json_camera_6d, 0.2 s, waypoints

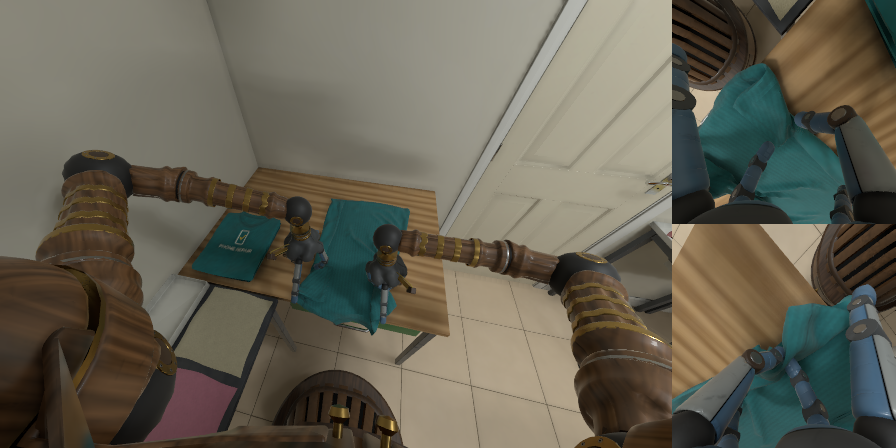R 182 230 829, 13 67 73, -97 -6 23, 1, tips 0 -9 181, 124 0 174, 0 12 179, -115 0 177. L -108 150 836, 0 66 75, -98 -15 13, 50, tips 0 35 179, 146 0 158, 0 -35 179, -144 0 160. Base. Head 11 49. Camera 1626, 0 -65 -76
{"right": {"position": [0.182, 0.230, 0.829], "rotation": [-0.198, 0.739, -0.644, -0.971, -0.059, 0.231], "gripper": 0.001, "thumb": [0.000, -0.009, 0.181], "index": [0.124, 0.000, 0.174], "middle": [0.000, 0.012, 0.179], "ring": [-0.115, 0.000, 0.177]}, "left": {"position": [-0.108, 0.150, 0.836], "rotation": [-0.194, 0.739, -0.645, -0.981, -0.147, 0.127], "gripper": 0.050, "thumb": [0.000, 0.035, 0.179], "index": [0.146, 0.000, 0.158], "middle": [0.000, -0.035, 0.179], "ring": [-0.144, 0.000, 0.160]}, "base": [0.000, 0.000, 0.000], "head": [0.184, 0.855]}

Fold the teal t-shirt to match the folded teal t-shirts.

{"right": {"position": [0.184, 0.242, 0.843], "rotation": [-0.198, 0.742, -0.641, -0.964, -0.030, 0.263], "gripper": 0.000, "thumb": [0.000, 0.011, 0.168], "index": [0.129, 0.000, 0.171], "middle": [0.000, -0.012, 0.164], "ring": [-0.115, 0.000, 0.177]}, "left": {"position": [-0.107, 0.150, 0.836], "rotation": [-0.194, 0.739, -0.646, -0.981, -0.147, 0.127], "gripper": 0.050, "thumb": [0.000, 0.035, 0.179], "index": [0.146, 0.000, 0.158], "middle": [-0.001, -0.036, 0.178], "ring": [-0.147, 0.000, 0.157]}, "base": [0.000, 0.000, 0.000], "head": [0.184, 0.855]}
